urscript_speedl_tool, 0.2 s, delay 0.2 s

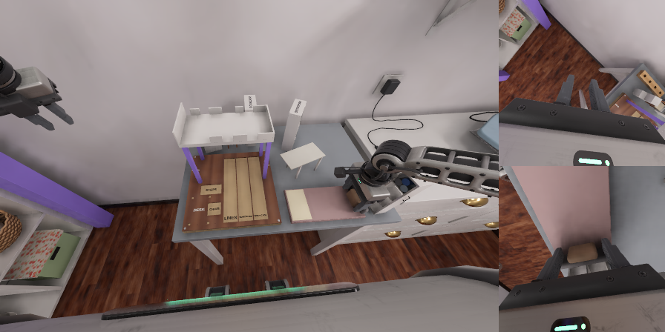R 339 500 248, 7 100 1, -8 0 100, 72. L -470 260 332, -20 94 28, 82 0 57, 29. Base. Head -5 53. Camera 540, 0 80 60, 100 0 0

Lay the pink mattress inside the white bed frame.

speedl(in_tool([-0.001, -0.001, 0.003, 0.00, 0.00, 0.00]), a=5) # right
rq_move(89) # right
speedl(in_tool([0.000, 0.000, 0.000, 0.00, 0.00, 0.00]), a=5) # left
rq_move(187) # left
set_base([0.000, 0.000, 0.00])
set_head([0.00, 0.00])
